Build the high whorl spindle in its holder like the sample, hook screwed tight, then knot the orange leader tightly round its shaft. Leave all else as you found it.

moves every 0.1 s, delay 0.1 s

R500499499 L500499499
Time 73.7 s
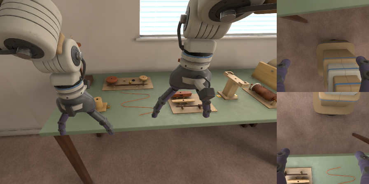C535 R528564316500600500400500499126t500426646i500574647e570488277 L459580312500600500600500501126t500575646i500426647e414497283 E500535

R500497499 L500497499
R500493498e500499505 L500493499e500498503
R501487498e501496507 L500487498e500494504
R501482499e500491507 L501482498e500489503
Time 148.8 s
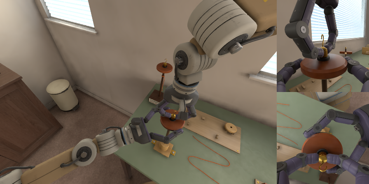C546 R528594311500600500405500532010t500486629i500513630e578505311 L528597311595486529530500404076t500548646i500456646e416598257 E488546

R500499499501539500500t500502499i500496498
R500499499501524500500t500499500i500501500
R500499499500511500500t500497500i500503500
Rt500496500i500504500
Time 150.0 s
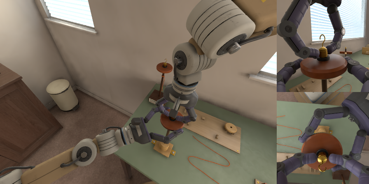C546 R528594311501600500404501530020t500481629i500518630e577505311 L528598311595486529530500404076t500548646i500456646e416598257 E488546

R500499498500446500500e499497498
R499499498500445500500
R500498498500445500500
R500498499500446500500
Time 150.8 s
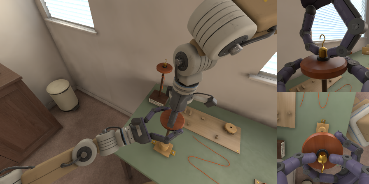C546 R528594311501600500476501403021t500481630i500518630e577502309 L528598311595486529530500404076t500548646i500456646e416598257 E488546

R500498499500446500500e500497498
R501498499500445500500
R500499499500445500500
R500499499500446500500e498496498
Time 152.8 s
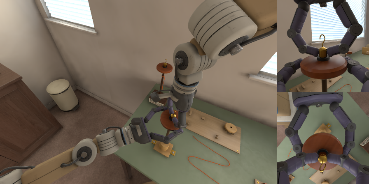C546 R528594311500600500483500599013t500484631i500513632e575496306 L528598311595486529530500404076t500548646i500456646e416598257 E488546

R500499498500500500500t500512492i500483488
R500498498500503500500t500513492i500482488
R500498499500520500500t500513493i500481488
R500498499500537500500e500501501
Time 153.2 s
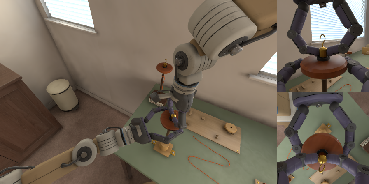C546 R528594311500600500489500599011t500485629i500512630e575497306 L528598311595486529529500404076t500548646i500456646e416598257 E488546

R500498499500545500500
R500498498500546500500
R500498498500542500500
R500498498500537500500
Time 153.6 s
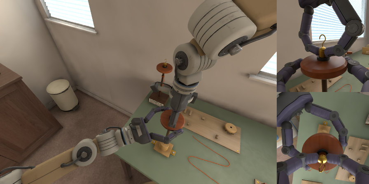C546 R528594311500600500551500586010t500486630i500513630e576498307 L528598311595486529529500404076t500548646i500456646e416598257 E488546

R500498498500533500500e500501500
R500498498500532500500
R500498498500532500500
R500498499500533500500
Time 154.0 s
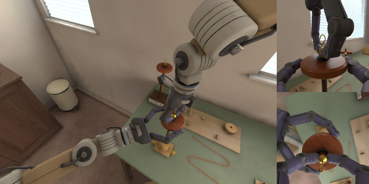C546 R528594311500600500586500551010t500486630i500513630e576498307 L528597311595486529529500404076t500548646i500456646e416598257 E488546

R500498499500534500500
R500498498500533500500e500501501
R500498498500532500500
R499498498500532500500
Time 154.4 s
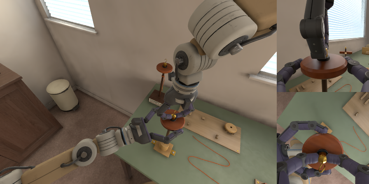C546 R528594311501600500600499504010t500486630i500513630e576499308 L528598311595486529529500404076t500548646i500456646e416598257 E488546

R499498498500533500500
R500498498501533500500
R500498498501533500500e501500500
R499498498500532500500
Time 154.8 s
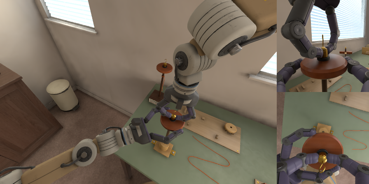C546 R528594311501600500590499456010t500486630i500513630e577500308 L528598311595486529529500404076t500548646i500456646e416598257 E488546

R499498499500533500500
R499498499501532501500
R500498498501533500500
R500498498500533500500e500500500
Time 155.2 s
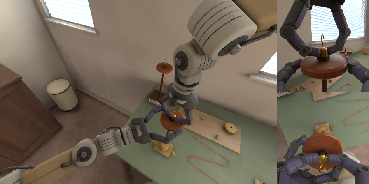C546 R528594311500600500559500419010t500486630i500513631e577501309 L528598311595486529529500404076t500548646i500456646e416598257 E488546

R499498499500533500500
R499498499500533500500
R499498498500533500500
R499498498501533500500
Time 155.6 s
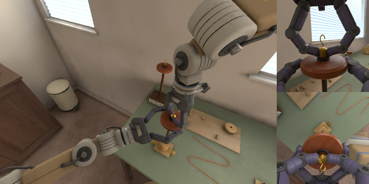C546 R528594311501600500514500401010t500486629i500513631e577502309 L528598311595486529529500404076t500548646i500456646e416598257 E488546

R499498499501533500500
R499498499500533500500e500500500
R499498499500532500500
R499498499500533500500t500509495i500484491
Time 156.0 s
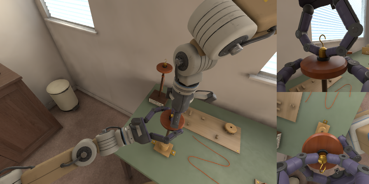C546 R528594311500600500466500406010t500486630i500513631e577502309 L528597311595486529529500404076t500548646i500456646e416598257 E488546

R500498499500533500500t500508495i500485491
R500498499500533500500
R500498499500533500500t500509495
R499498499501533500500e499500500
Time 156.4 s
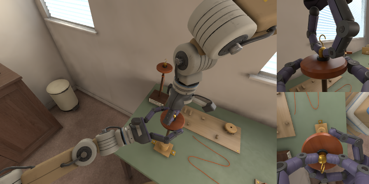C546 R528594311500600500430500429009t500486630i500512630e578503310 L528597311595486529529500404076t500548646i500456646e416598257 E488546

R499498499501533500500t500510494i500483489
R499498499500531500500t500512493i500481488
R500498499500524500500i500481487
R500498499500516500500
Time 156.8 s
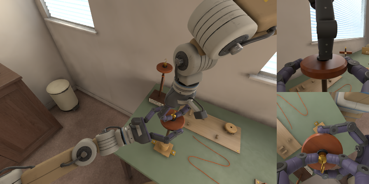C546 R528594311500600500405500469009t500486630i500512630e578504310 L528597311595486529529500404076t500548646i500456646e416598257 E488546

R500498499500512500500
R500499499500500500500 L500499499500500500500
hold
hold
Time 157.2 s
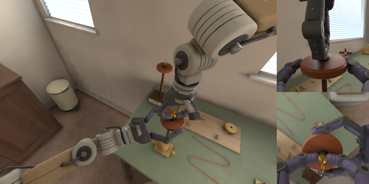C546 R528594311500600500402500482009t500486630i500512630e578504311 L528597311595486529529500404076t500548646i500456646e416598258 E488546

hold
L499499498
hold
R499498498500502500500
R499498499500505500500
R499498499500509500500
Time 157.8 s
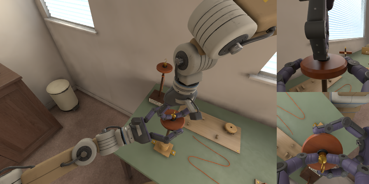C546 R528594311500600500401500483009t500486630i500512630e578505310 L528597311595486529529500404076t500548646i500456646e416598257 E488546

R499498499500513500500
R499498499500512500500
hold
hold
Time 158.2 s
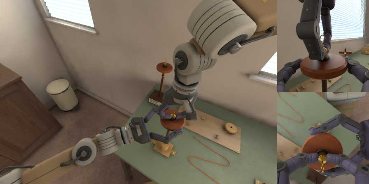C546 R528594311500600500400500498009t500486630i500512630e578505311 L528597311595486528529500404076t500548646i500456646e416598257 E488546

R500498499501502500500
R500498499501508500500
R500498499500514500500
R500498499500518500500
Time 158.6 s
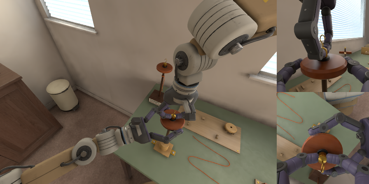C546 R528594311500600500400500506009t500486630i500512631e578505311 L528597311595486528529500404076t500548646i500456646e416598258 E488546

R500497499500518500500
R500498499500517500500
R499498499500516500500
R499498499500510500500e499498499
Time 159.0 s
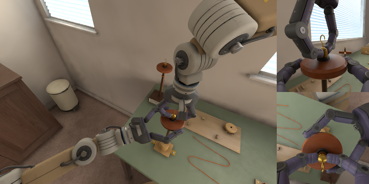C546 R528594311500600500405500531010t500486630i500512631e578506311 L528597311595486528529500404076t500548646i500456646e416598258 E488546

hold
hold
Rt500510494i500485491
Rt500503498i500494497
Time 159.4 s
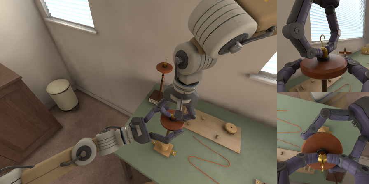C546 R528594311500600500407500536010t500486630i500512631e578505311 L528597311595486528529500404076t500548646i500456646e416598258 E488546

Rt500499500i500501500
Rt500497500i500503500
Rt500495500i500505500
Rt500492500i500509499
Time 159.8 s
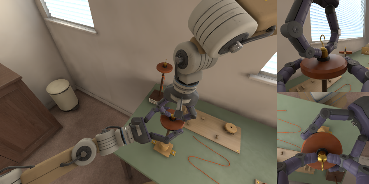C546 R528594311500600500407500536016t500482631i500515631e578505311 L528597311595486529529500404076t500548646i500456646e416598257 E488546

Rt500495500i500507500 L500499499
Rt500499500i500504500
hold
hold
R500497499
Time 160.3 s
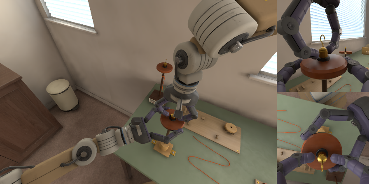C546 R528594311500600500407500536026t500478631i500521631e578505311 L528597311595486529529500404076t500548646i500456646e416598257 E488546

R500491498
R500484498e501487493
R500481498e500481489
R499481499e500484490
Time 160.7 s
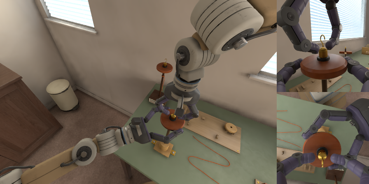C546 R528590311500600500407500536026t500478631i500521631e579500308 L528597311595486529529500404076t500548646i500456646e416598257 E488546

R500488499
R500495499
hold
hold
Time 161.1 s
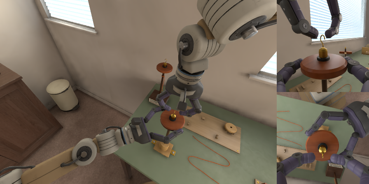C546 R528586311500600500407500536026t500478631i500521631e579498306 L528597311595486529529500404076t500548646i500456646e416598257 E488546

Lt500478498i500532493
Lt500483501i500527497
Lt500498504i500508504
Lt500515503i500484504
Lt500524499i500474500
hold
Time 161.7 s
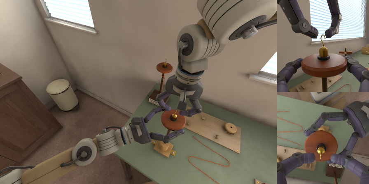C546 R528586311500600500407500536026t500478631i500521631e579498306 L528598311595486529529500404092t500557650i500448650e416598257 E488546

Lt500511497i500483496
Lt500504498i500492498
Lt500503499
hold
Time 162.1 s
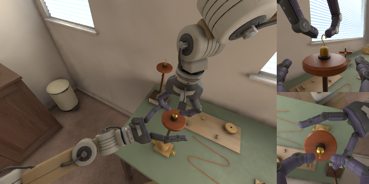C546 R528586311500600500407500536026t500478631i500521631e579498306 L528598311595486529529500404126t500574646i500427647e416598257 E488546

Lt500497500i500503500
R500495499500499500500 L494499497t500487500i500512500
R502490499500497500500t500505500i500496500 L487500495501501500500
R510486501501487500500t500504498i500496498 L474502491t500490499i500511499
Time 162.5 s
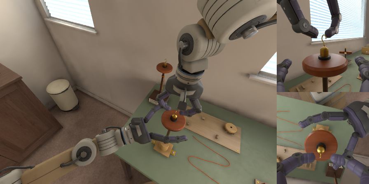C546 R528585311500600500406500535026t500479631i500521631e580497305 L526598311595486529529500404115t500567647i500434647e413598256 E488546

R520486503501474500500t500503500i500498500 L464504489t500493500i500511500
R531489504500460499500t500502498i500495498 L460507488505500505500t500494500i500511500
R540495506500450499500t500500501i500499501e533499485 L462509488512501512500t500495500i500512500
R541504506500445499500t500502499i500494498e532502486 L468512490522501521500t500494500i500511498
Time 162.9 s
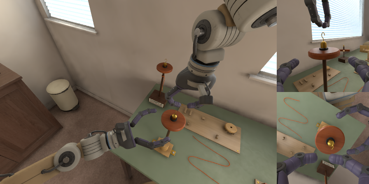C546 R536580313500600501400500500018t500483630i500518630e588496302 L514600307595488528529504404095t500558646i500446647e403597252 E488546

R536512505500444499500t500500501i500500501e527508492 L474515492531502530500t500493500i500512493
R529523504500444499500t500503498i500495498e519515500 L477516494535505535500t500492500i500513487
R523533504501443499500t500500501i500502502e514519505 L478517494537509537500t500492499i500512486
R519538503501443499500i500502501e511522508 L479518494537514537500t500492496i500511491
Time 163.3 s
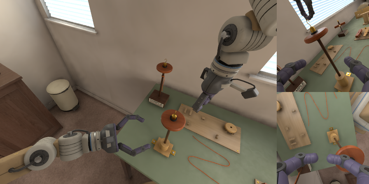C546 R553588316500600500439500421012t500485629i500513629e602502299 L500608303594521526509557419067t500548646i500465637e386583256 E488546

R518539502501443500500e509524508 L480517494535518537500t500492492i500510496
R518539502501444500500t500499500 L480517494532522536500t500491489i500510499
R518539502501444500500e511532508 L480517494530526535500t500488488i500512499
R518540502501443499500e512533507 L480518494528530535500t500490492i500505500
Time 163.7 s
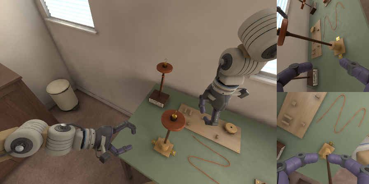C546 R560603317500600500507500400016t500484630i500516630e606510301 L493616301582553522460580455046t500538638i500475631e384572264 E488546

R518540502501444500500e511535504 L481518494525533535500t500493496i500505500
R516539502501445500500e511538502 L481518494521536533500t500495499i500503500
R515540501501444500500e509536501 L481518494518539532500t500495500e535465531
R513541501501444500500e507534500 L481518494514541531500t500491500e543466529
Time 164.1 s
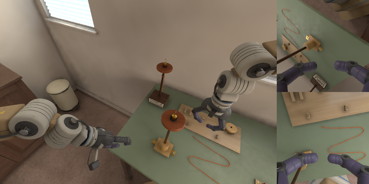C546 R568623319500600500585500447016t500483630i500516630e612529303 L482626299552584513416549522026t500526630i500483631e395553280 E488546

R511541501501444500500 L482518494510543530500t500494500
R510539501501445500500 L482518493505543528500t500495500
R510537501501448500500e500526499 L483517493502542526500t500497500
R508528500501460500500 L487513495500533520500t500499499i500504499
